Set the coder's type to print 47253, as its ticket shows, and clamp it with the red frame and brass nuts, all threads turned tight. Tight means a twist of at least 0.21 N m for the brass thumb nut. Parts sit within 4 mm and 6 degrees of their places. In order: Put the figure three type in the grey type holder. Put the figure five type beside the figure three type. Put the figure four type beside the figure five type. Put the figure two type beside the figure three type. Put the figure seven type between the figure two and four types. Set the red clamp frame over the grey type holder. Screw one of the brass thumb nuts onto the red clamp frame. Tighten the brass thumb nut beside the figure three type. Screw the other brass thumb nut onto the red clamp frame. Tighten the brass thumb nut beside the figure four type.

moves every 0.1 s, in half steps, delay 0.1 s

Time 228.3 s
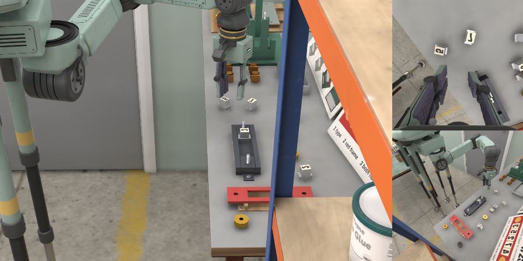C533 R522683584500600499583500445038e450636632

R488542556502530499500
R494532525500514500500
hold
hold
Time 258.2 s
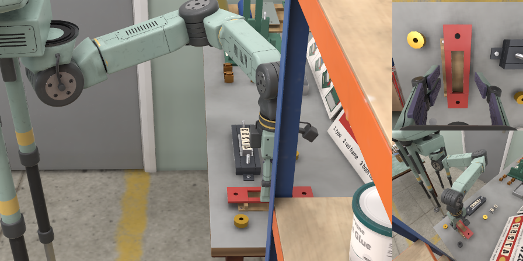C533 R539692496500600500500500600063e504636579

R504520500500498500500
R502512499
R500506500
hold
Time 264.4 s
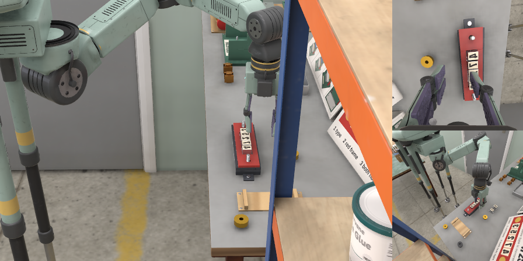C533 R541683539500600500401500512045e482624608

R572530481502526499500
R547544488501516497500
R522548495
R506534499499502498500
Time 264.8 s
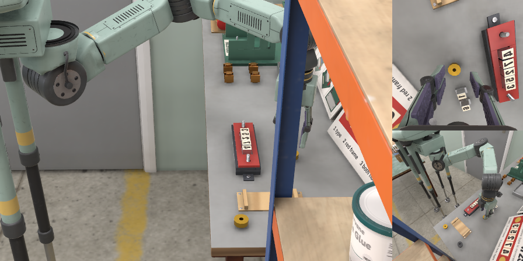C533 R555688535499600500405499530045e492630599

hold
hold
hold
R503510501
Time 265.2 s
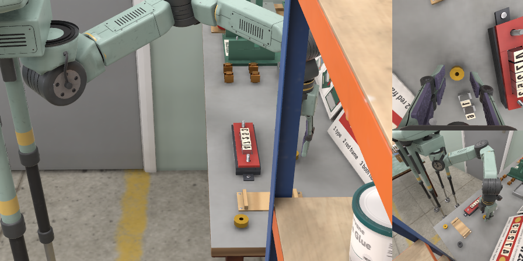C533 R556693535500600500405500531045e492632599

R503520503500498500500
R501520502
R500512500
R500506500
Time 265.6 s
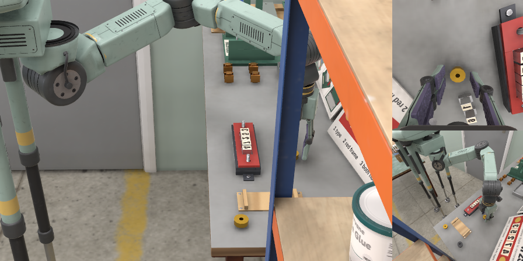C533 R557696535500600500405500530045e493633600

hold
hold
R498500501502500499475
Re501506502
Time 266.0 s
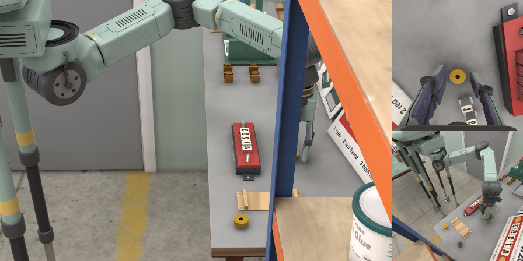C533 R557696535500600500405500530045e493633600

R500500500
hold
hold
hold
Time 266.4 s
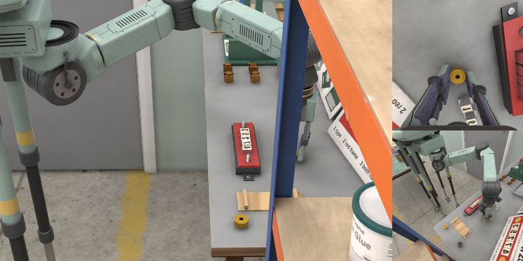C533 R556697536500600501405500530028e493634600

hold
R500498500498500501490
hold
R500500500
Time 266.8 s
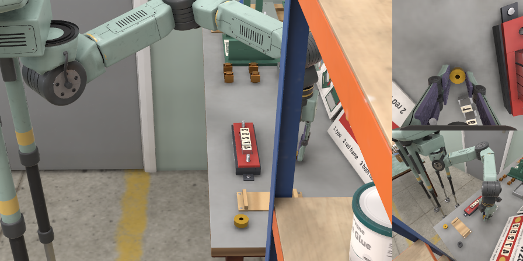C533 R556696535500600500405500530028e493634600

hold
hold
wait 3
R500478500
R497454503500498500500
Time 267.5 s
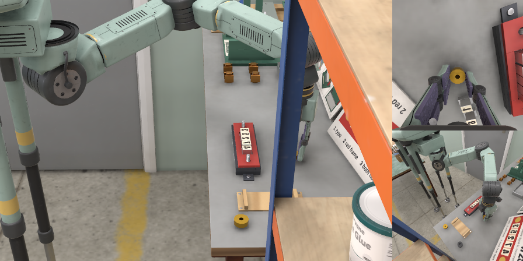C533 R556697535500600500405500530027e493634600

R483432516502486499500
R463426534500472500500
R440444553500456500500
R423470569500444500500
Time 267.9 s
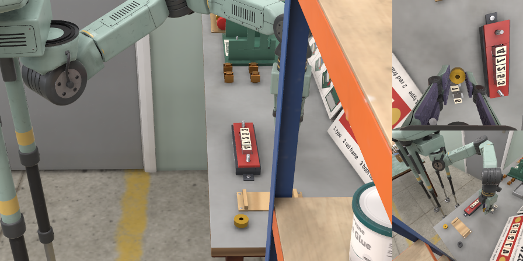C533 R551682540501600500401501515027e488627603

R415492575498438501500
R417506574499438503500
R435520560499450503500
R456528539499466503500
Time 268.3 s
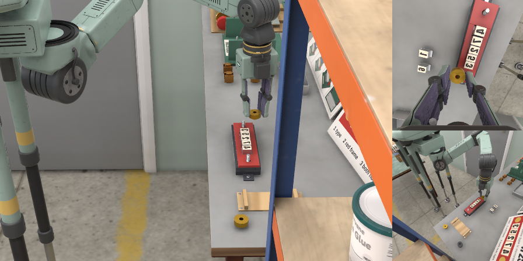C533 R534681556501600500404501471027e469620617

R476522520501482502500
R492508506501494502500
hold
hold
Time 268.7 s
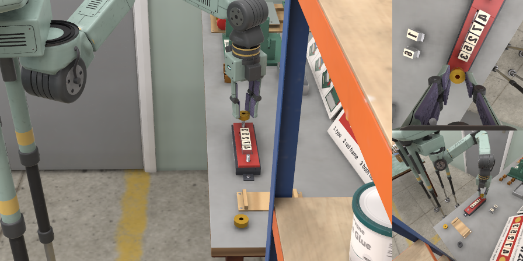C533 R529684560500600500408500460027e463620621

R500502500500496500500
R501506502500492500500
R501510502500494500500
R500514500e503512503
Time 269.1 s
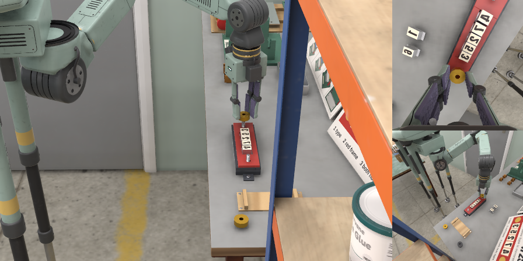C533 R529685560500600500410500457027e463620621

R499518498
R500518500
R500510500
hold
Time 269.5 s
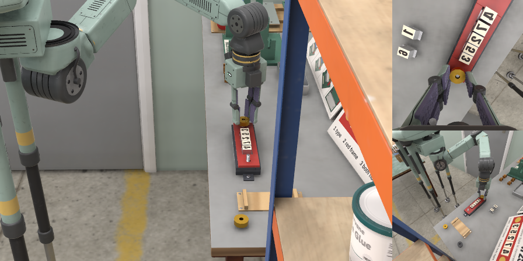C533 R529689560500600500410500457027e463622622

hold
R502502499500548500500
R502502499500598500500
R502502499500616500500
R500502500500618500500
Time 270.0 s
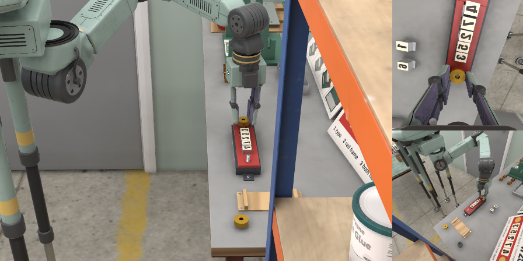C533 R529689560500600500400500491027e464625622

R500502500500620500500e510544509
R500502500498618501500
R500502500498618501500
R500502500500620500500
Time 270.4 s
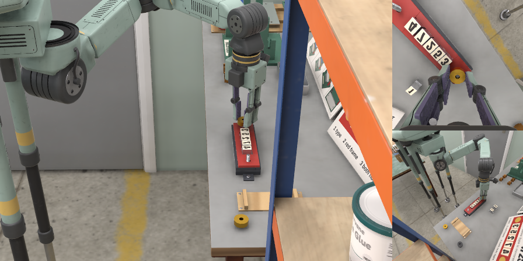C533 R529689560500600500423500564027e466633624

R500502500500618500500
R500502500500618500500
R500500500500620500500
R500500500500618500500
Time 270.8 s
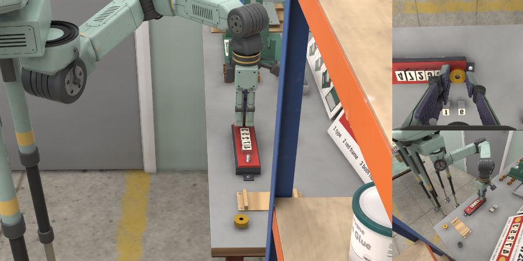C533 R529689560500600500513500599027e467639625

R500500500500620500500e500498500
R500500500500618500500
R500500500500616500500
R500500500500618500500e500502500
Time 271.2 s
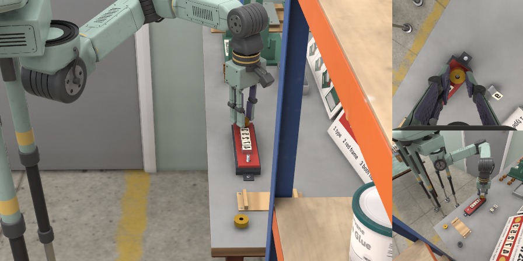C533 R529689560500600500586500552027e468641625

R500500500500616500500e497488499
R500500500500618500500
R500500500500620500500e505510498
R500500500500620500500e497486499
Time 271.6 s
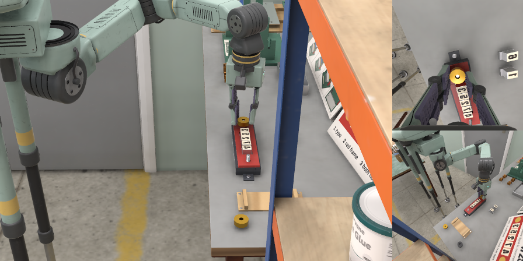C533 R529689560500600500594500466027e468642625

R501500502500618500500
R501500502502618499500
R500500500502618499500e498496501
R500500500500618500500e497486499
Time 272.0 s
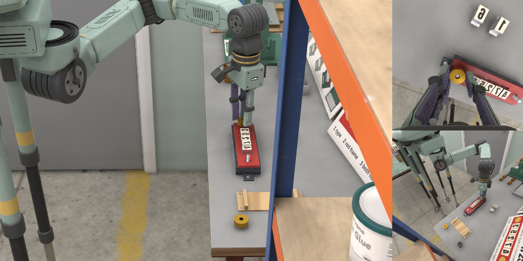C533 R529689560500600500542500409027e468643625

R501500502500618500500
R501500502500610500500
R502500499500570500500
R502500499502524499500
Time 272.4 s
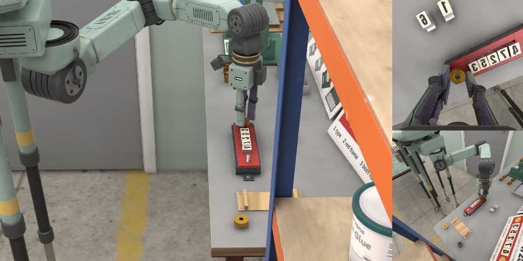C533 R529689560500600500448500415027e468643625

hold
hold
R500500500499500498510
R500500500499500498508
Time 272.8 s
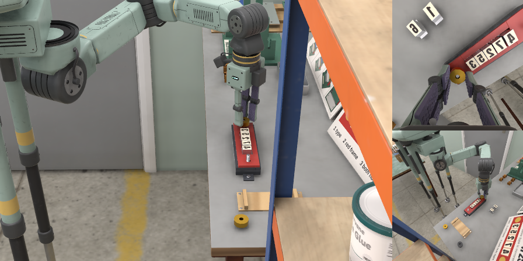C533 R529689560500600500439500421027e469644625

hold
hold
hold
hold
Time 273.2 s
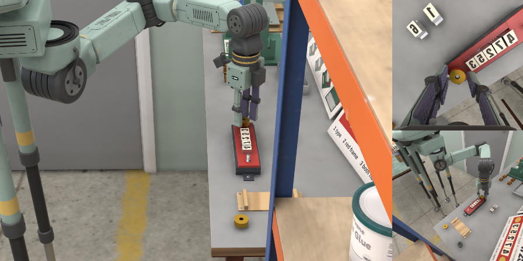C533 R529689560501600500439500421036e468644625

R500500500500474500500
R500498500500426500500
R500498500500394500500
R500498500500384500500
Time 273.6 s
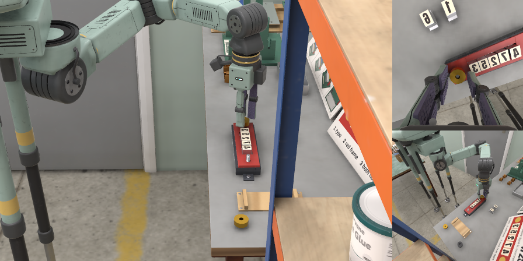C533 R529689560501600500471500404036e468642625

R502500499498382501500
R502500499498384501500
R500500500500384500500
R500500500500384500500
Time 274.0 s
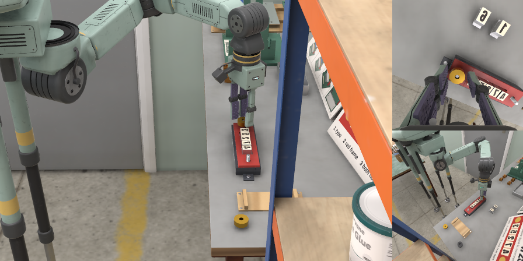C533 R530689560500600500555500417036e467636625

R500500500500382500500
R501500502500382500500
R501500502500382500500e488458492
R500498500499382498500e490470493
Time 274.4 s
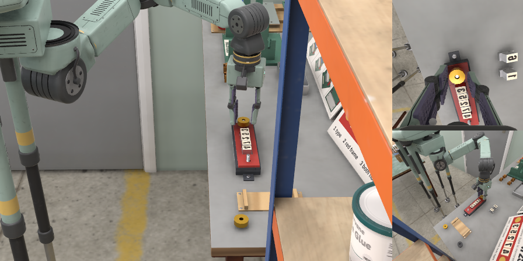C533 R530689560500600500600500491036e465630623

R500498500499386498500e499496498
R500500500500384500500e498496501
R500500500500384500500e501506502
R500500500500382500500
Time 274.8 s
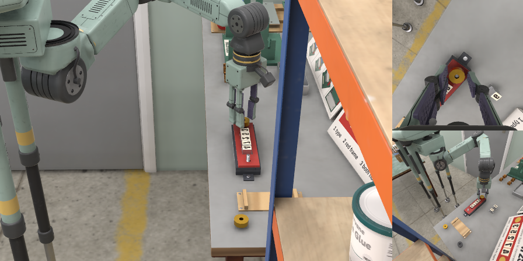C533 R530689560500600500570500571036e464626623

R498500501500384500500e501506502
R498500501500384500500e501504502
R500502500500384500500e501504502
R500500500500382500500e500502500
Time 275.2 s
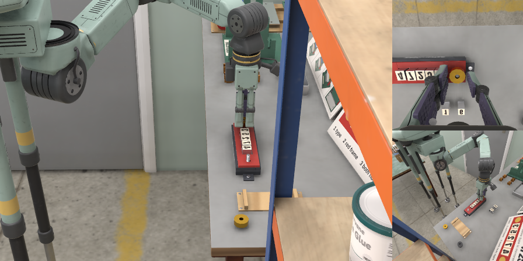C533 R529689560500600500490500599036e464626623

R499498498500384500500
R500500500500382500500e500500500
R500500500500384500500e501504502
R500502500500382500500e501506502
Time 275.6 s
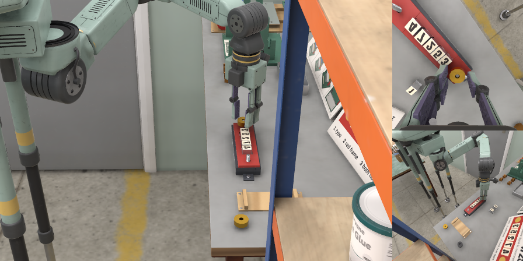C533 R529689560500600500417500556036e464626623

R499500498500380500500e500500500
R499500498500382500500
R500500500500412500500
R500498500500456500500
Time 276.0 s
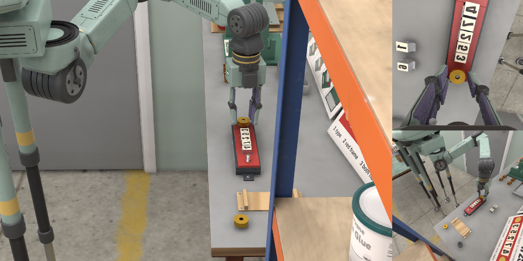C533 R529689560500600500404500473036e464624622

hold
R500500500
hold
R500500500500502500488
hold
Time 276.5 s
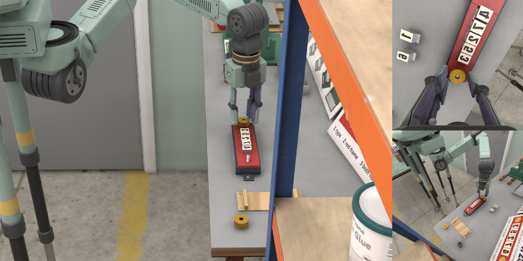C533 R529689560500600500407500462036e463622622

hold
hold
hold
hold
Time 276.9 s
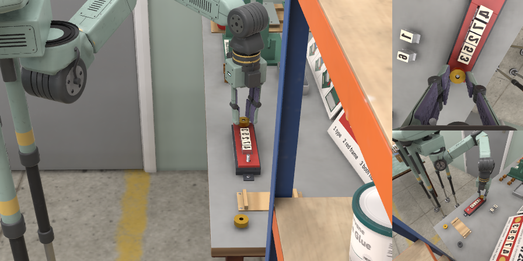C533 R529689560500600500407500463028e463622622

R500500500500526500494e502516505
R500500500500574500500
R500500500500606500500
R500500500500614500500
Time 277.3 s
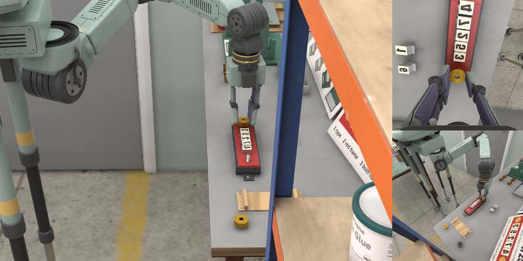C533 R529689560500600500400500499027e464626623

R500500500500616500500
R500500500500620500500
R500500500500616500500e508538508
R500500500500616500500
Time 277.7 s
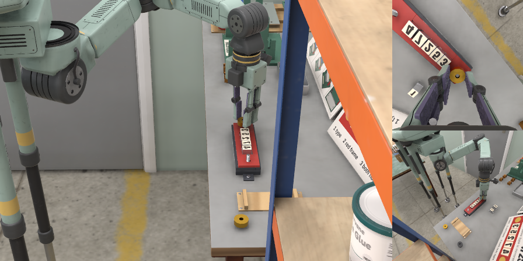C533 R530689560500600501435500576027e466632624

R500500500498618501500
R500500500498616501500
R500500500500616500500
R500500500500620500500
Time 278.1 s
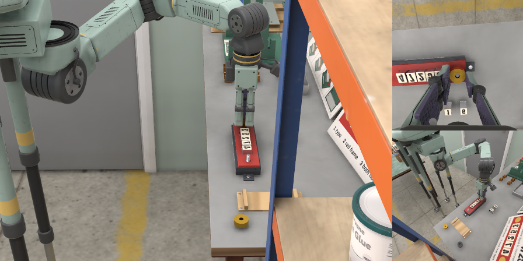C533 R530689560500600500517500598027e468639625

R500500500500620500500e500500500
R501500502500616500500
R501500502500616500500
R501500502500616500500e501494497
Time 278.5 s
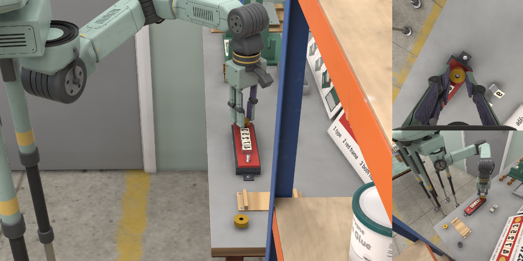C533 R530689560500600500588500547027e468642625

R501500502500616500500e496484500
R501500502500616500500
R503500501502616499500
R503500501502618499500e501490497
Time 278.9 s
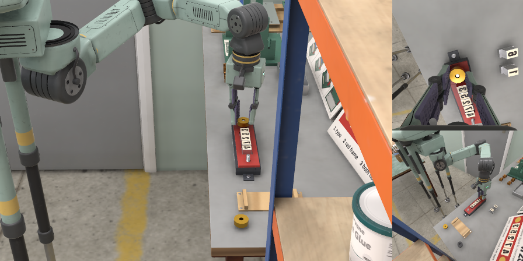C533 R529689560500600500593500462027e468642625

R503500501500618500500e497486499
R503500501500616500500
R503500501500618500500e500500500
R503500501500618500500e499488498
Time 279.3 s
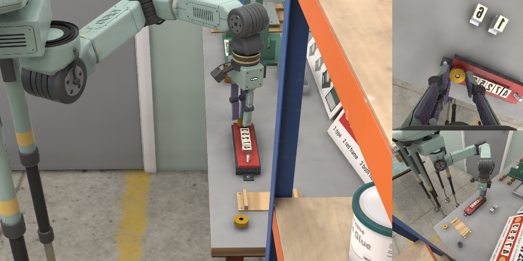C533 R529689560500600500529500404027e468642625

R502500499499618498500
R502500499499618498500
R502500499499592498500
R502500499500546500500
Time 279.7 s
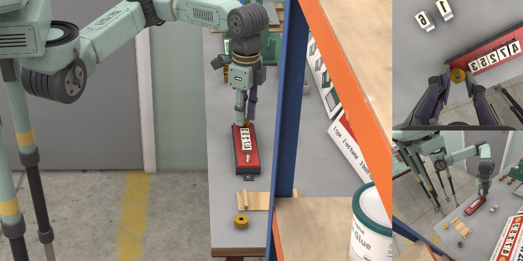C533 R529689560500600500446500416027e468643625

R502500499500512500500
hold
hold
R501500497499498498510
R501500497499498498508
